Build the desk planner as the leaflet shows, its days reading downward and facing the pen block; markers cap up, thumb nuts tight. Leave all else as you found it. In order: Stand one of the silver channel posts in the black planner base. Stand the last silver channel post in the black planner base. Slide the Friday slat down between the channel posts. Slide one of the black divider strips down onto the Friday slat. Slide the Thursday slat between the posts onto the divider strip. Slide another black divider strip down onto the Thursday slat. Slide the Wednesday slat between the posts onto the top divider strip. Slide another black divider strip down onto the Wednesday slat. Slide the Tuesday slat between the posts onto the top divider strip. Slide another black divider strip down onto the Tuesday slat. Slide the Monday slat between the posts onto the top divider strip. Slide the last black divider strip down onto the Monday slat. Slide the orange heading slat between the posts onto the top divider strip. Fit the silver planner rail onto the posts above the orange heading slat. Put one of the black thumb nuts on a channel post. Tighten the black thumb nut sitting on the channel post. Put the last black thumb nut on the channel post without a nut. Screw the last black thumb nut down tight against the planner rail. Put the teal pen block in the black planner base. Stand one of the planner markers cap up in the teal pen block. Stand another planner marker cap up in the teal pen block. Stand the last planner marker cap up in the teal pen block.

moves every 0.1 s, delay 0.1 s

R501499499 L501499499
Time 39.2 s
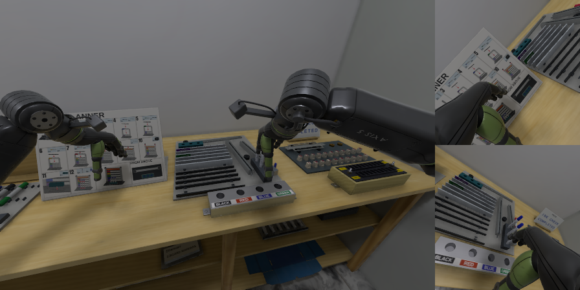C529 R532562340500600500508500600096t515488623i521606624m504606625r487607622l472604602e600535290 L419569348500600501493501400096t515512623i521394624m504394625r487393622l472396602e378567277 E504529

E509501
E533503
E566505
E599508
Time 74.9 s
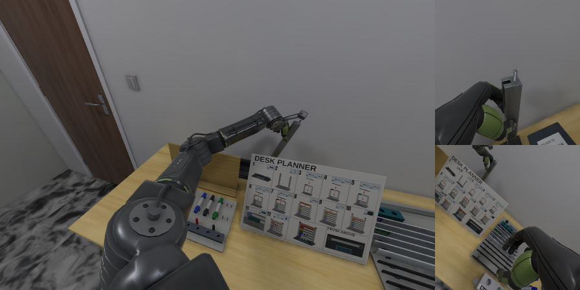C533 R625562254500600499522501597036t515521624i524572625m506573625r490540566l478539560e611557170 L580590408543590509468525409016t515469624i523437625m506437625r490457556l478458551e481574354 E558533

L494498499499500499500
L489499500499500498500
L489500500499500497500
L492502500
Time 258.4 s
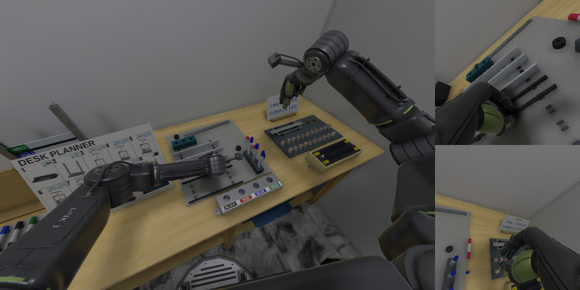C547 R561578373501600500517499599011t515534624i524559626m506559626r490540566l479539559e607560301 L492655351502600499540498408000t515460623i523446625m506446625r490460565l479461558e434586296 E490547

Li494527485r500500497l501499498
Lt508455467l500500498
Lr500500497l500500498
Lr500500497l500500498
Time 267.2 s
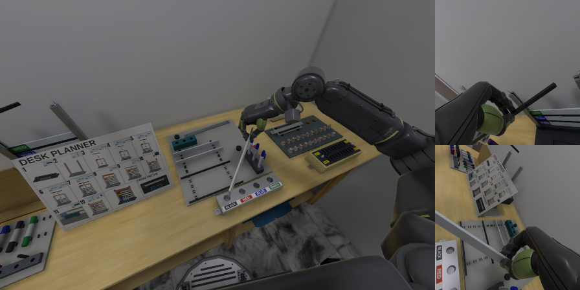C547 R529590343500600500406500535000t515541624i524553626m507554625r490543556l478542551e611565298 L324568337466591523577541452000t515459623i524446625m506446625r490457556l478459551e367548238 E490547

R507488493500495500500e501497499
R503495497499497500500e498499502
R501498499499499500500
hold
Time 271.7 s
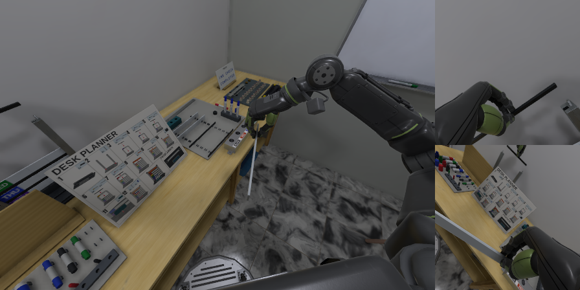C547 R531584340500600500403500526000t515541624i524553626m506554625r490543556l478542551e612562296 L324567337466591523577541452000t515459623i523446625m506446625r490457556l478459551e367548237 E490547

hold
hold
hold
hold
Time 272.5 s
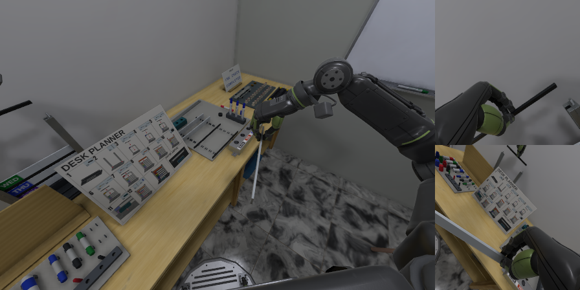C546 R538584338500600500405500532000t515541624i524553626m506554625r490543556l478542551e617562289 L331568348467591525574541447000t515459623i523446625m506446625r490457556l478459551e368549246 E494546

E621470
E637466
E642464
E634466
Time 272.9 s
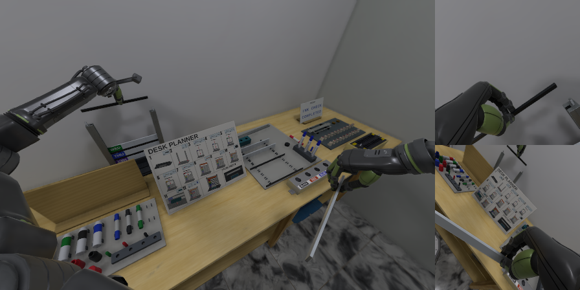C539 R586587304500600500433500574000t515541624i524553626m506554625r490543556l478542551e630565223 L411570414484591538538541417000t515459623i523446625m506446625r490457556l478459551e393551307 E523539

E614471
E583479
hold
hold
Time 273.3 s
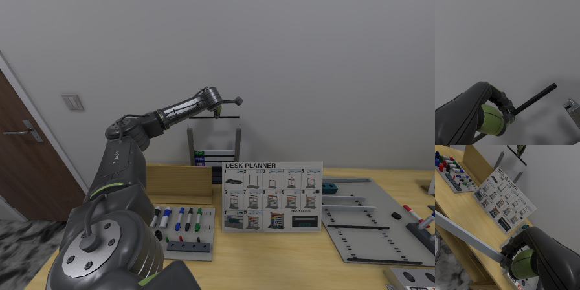C532 R611589255500600500474500597000t515541624i524553626m506554625r490543556l478542551e613567163 L505573433503591541496541409000t515459623i523446625m506446625r490457556l478459551e441554347 E550532

hold
hold
hold
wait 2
L499503499498500500500
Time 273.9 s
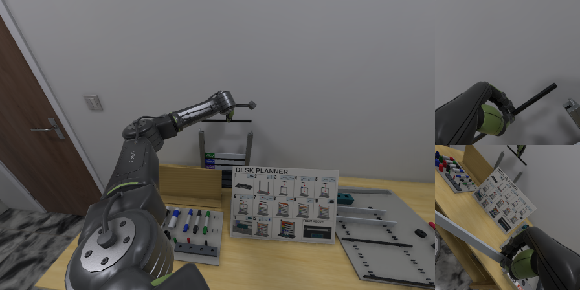C531 R612590250500600500478500598000t515541624i524553626m506554625r490543556l478542551e610568158 L514573433505591541493541409000t515459623i523446625m506446625r490457556l478459551e446554349 E553531

L500509501496500500500
L500515502493501500500
L500518503491501500500
Rt507547467 L500516502492501500500
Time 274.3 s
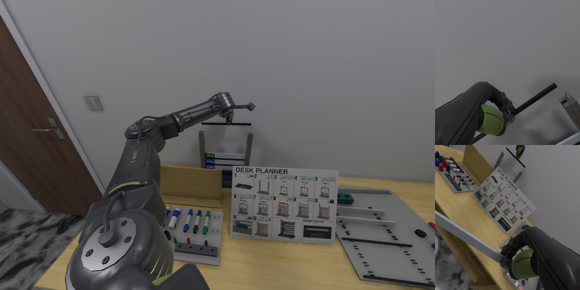C531 R612590250500600500478500598000t515541624i524553626m506554625r490543556l478542551e610568158 L514579434505594533492534406000t515459623i523446625m506446625r490457556l478459551e447554350 E553531

L500511501495500500500i493529482m497528479
L500505500498500499500
hold
L499498498500500500500
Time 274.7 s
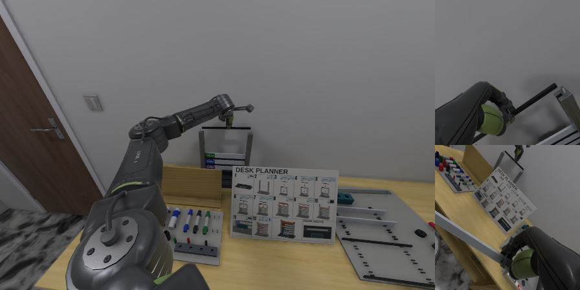C531 R612590250500600500478500598000t515541624i524553626m506554625r490543556l478542551e610568158 L514584434506596527491527404000t515459623i524446625m506446625r490457556l478459551e449555350 E553531

hold
hold
L500499497504500501500
L499500496509499501500
L498501495512499501500
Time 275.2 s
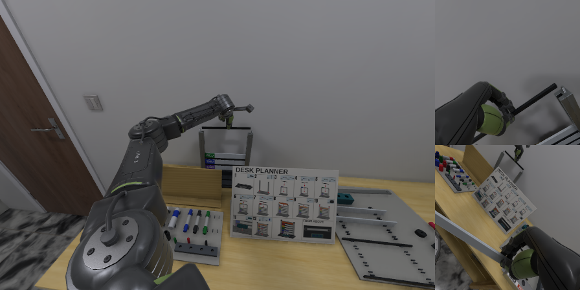C531 R612590250500600500478500598000t515541624i524553626m506554625r490543556l478542551e610568158 L514584434505596529491529405000t515459623i524446625m506446625r490457556l478459551e448555350 E553531

L498502494514499501500
L499502494515500501500
L499502494514500501500
L499502494513499501500
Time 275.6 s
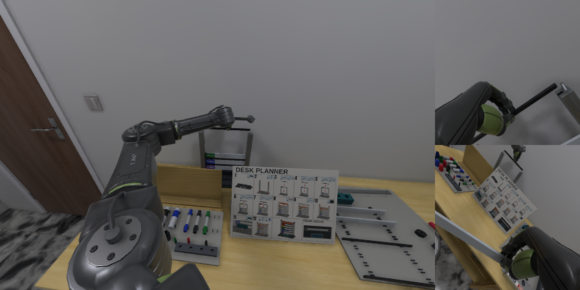C531 R612590250500600500478500598000t515541624i524553626m506554625r490543556l478542551e610568158 L514585433503588547492548412000t515459623i524446625m506446625r490457556l478459551e444557348 E553531

L499502495510499501500
L500503497506500501500
L500504499
L499505499
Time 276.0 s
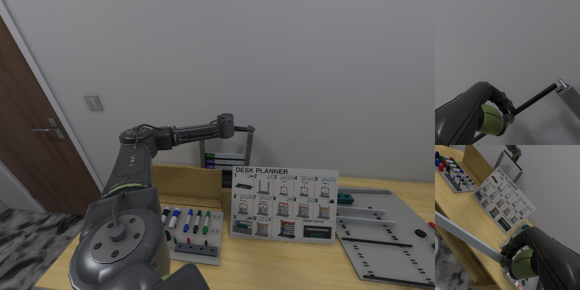C531 R612590250500600500478500598000t515541624i524553626m506554625r490543556l478542551e610568158 L513586432501580560492560420000t515459623i524446625m506446625r490457556l478459551e442559348 E553531

L500504498
L502502498
L504501498
L503501498500500499500
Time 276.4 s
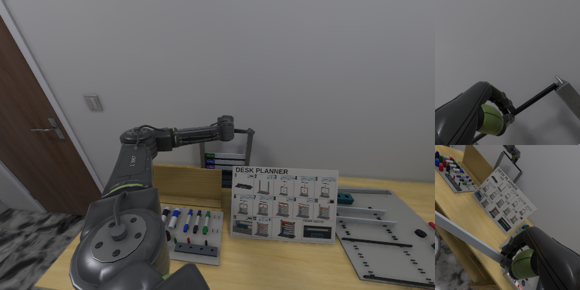C531 R612590250500600500478500598000t515541624i524553626m506554625r490543556l478542551e610568158 L514588432501580560491560420000t515459623i524446625m506446625r490457556l478459551e442560348 E553531

L501502499500500498500
L499501499499500498500
L497500499497500498500
L497499500493500499500
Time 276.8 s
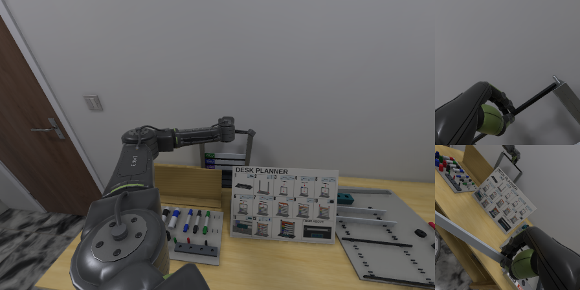C531 R612590250500600500478500598000t515541624i524553626m506554625r490543556l478542551e610568158 L515590432503580560493560420000t515459623i524446625m506446625r490457556l478459551e442560348 E553531

L498499502488499501500
L499499503484500502500
L500499503482500502500
L500500503482500501500
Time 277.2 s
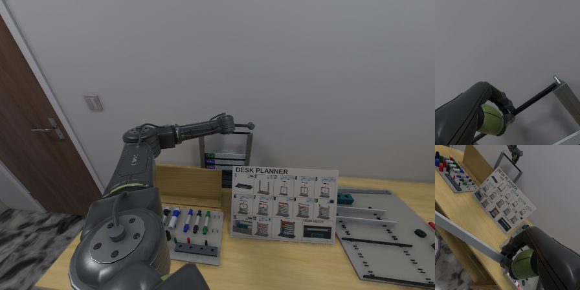C531 R612590250500600500478500598000t515541624i524553626m506554625r490543556l478542551e610568158 L514590433503589545493545411000t515459623i524446625m506446625r490457556l478459551e444559349 E553531

Re500500500 L500500503484500501500e517491505
L499498501490500501500
hold
hold
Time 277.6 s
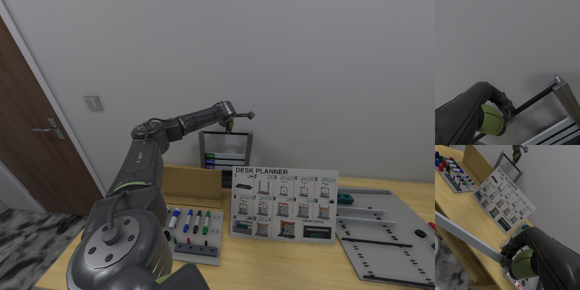C531 R612590250500600500478500598000t515541624i524553626m506554625r490543556l478542551e610568158 L514591434501597524492524403000t515459623i524446625m506446625r490457556l478459551e450556350 E553531

L500498498
L500498498500500500500
L500500500495500500500
L500503501490500500500
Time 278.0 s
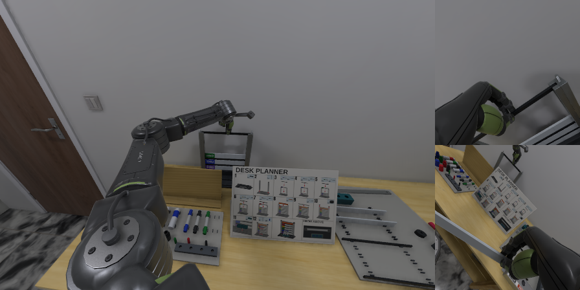C531 R612590250500600500478500598000t515541624i524553626m506554625r490543556l478542551e610568158 L514591433501597524492524403000t515459623i524446625m506446625r490457556l478459551e450556351 E553531

L501510501489500500500
L500518500491500500500
L500529499495500500500
Rt507546468i492472483m498473481 L499538499
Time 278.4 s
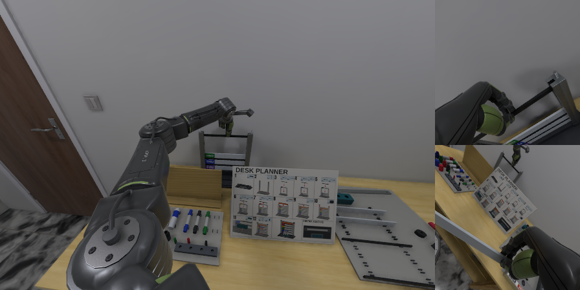C531 R612590250500600500478500598000t515541624i524553626m506554625r490543556l478542551e610568158 L514596434501600509492509401000t515459623i524446625m506446625r490457556l478459551e455556352 E553531

L499541499
L499540499
Ri492473484 L500532498
L500523498
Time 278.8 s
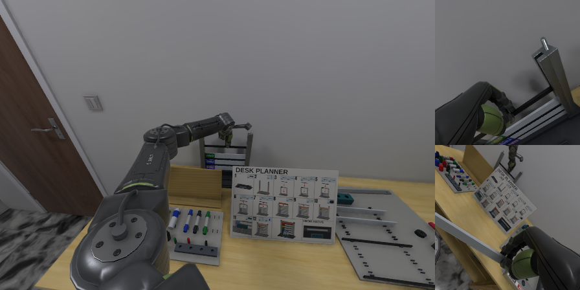C531 R612590250500600500478500598000t515540624i524553625m506554625r490543556l478542551e610568158 L514614434501600507492507401000t515459623i524446625m506446625r490457556l478459551e456562352 E553531

L500515498
L500509498
L499503499
L499500499
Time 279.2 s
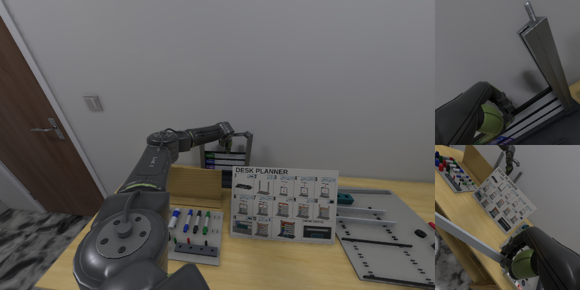C531 R612590250500600500478500598000t515541624i524553625m506554625r490543556l478542551e610568158 L514622434501600508492508401000t515459623i524446625m506446625r490457556l478459551e457564352 E553531

hold
hold
R496496507501499499500 Lt503476489i496515493m498516491
R493493517501497498500 Lt500501500i500501500m500501500
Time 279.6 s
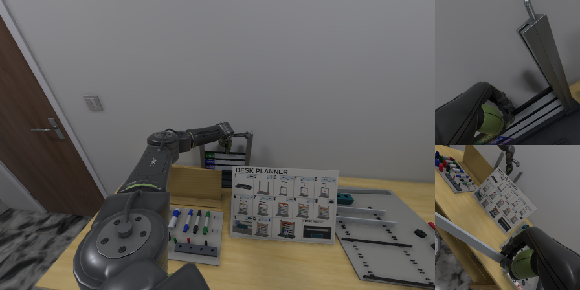C531 R612590250500600500478500598000t515541624i524553625m506554625r490543556l478542551e610568158 L514622434501600508492508401000t515459623i523446625m507446625r490457556l478459551e457565352 E553531

R488489529502495497500 Lt500502500i501498500m499498500
R484485539503494496500 Lt500503500i502496500m499496500
R480482548503492495500 Lt500509500i501489500m500489500r500501502l500501502
R478480553503491494500 L500497499t500511501i500489500m500488500r500503503l500501504
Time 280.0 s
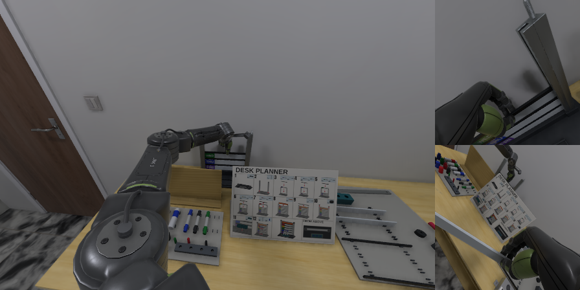C531 R606585265505600503470498596000t515541624i524553625m506554625r490543556l478542551e614568170 L514623434501600508492508401005t515463623i523443625m507443625r490457556l478459551e457565352 E553531

R478479555504491494500 L500489499t500508501i500493500m500493500r500502506l500501503
R477480554504491495500e499485556 L499481496500500500500t500503501i500499500m500499500r500501504l501501505
R477479554505491495500 L498478484e487489498
R478479553505491494500 L498478470r500500502l501501504
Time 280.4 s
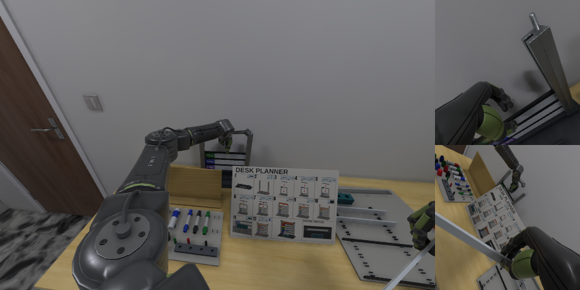C532 R597576290512599509457497590000t515541624i524553625m506554625r490543556l478542551e615562195 L514618433501600507492507401023t515472625i524434625m507434625r490460561l479460557e456563351 E553531

R478479554505491494500 L498479457500502500500r500500502l500500502
R479481553504491494500 L499482449500504501500r500500502
R480482548504492495500 L504479446501510501500r500500502l500500501
R483484543504493496500 L509474445502517501500r500500502
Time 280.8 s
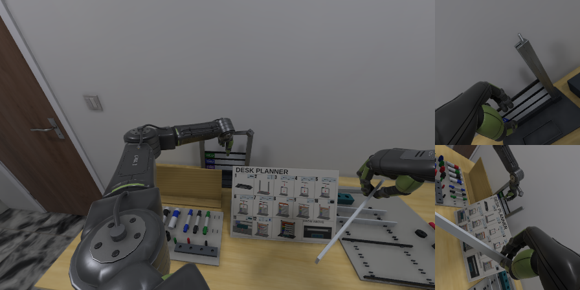C532 R588568314519597517445496583000t515541624i524553625m506554625r490543556l478542551e609555219 L514610414500600508487508401022t515472625i524435625m507435625r490460564l479461559e444559348 E553531

R488488531503495497500 L513469446503521502500r500500502
R492491520503496497500 L516467446504524503500
R498495508 L516466447504525503500
L516465447503525502500
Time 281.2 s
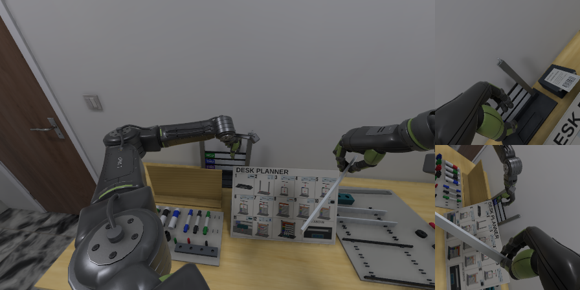C532 R583563327522595522438496579000t515541624i524553625m506554625r490543556l478542551e601550232 L520597391501599514457513411022t515472625i524435625m507435625r490460566l479461560e434558344 E553531

R500499498 L516465447503525502500
L515467448503526503500
L515468448504526503500
Ri492472483 L516468448504526502500
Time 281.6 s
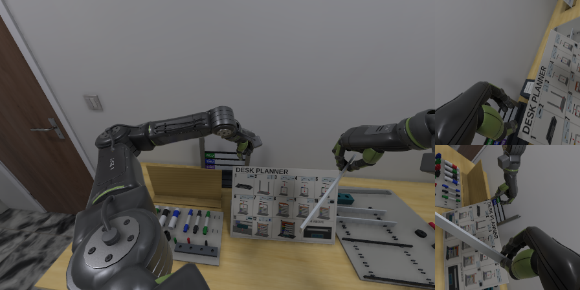C531 R583563328522595522438496579000t515541624i524553625m506554625r490543556l478542551e600550233 L526583370503598519426515434022t515472625i524435625m507435625r490460566l479461560e431556342 E553531

L518470448504528502500
L520473448504530503500e515491507
L521478451504531503500e518488507
L521483455504531503500
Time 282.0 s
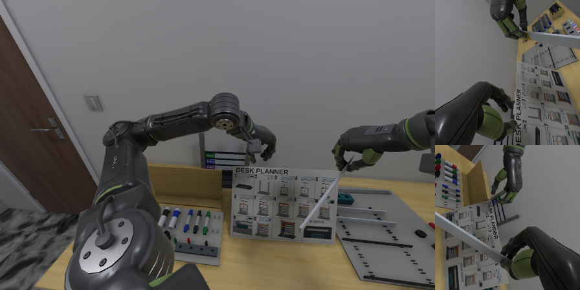C531 R583564328522595522438496579000t515541624i524553625m506554625r490543556l478542551e601550233 L534571348509597524405516472022t515472625i524435625m507435625r490460566l479461560e436554344 E553531

L521488458505531503500
L522491461505532503500
L522494464504532503500
L522497466504531502500
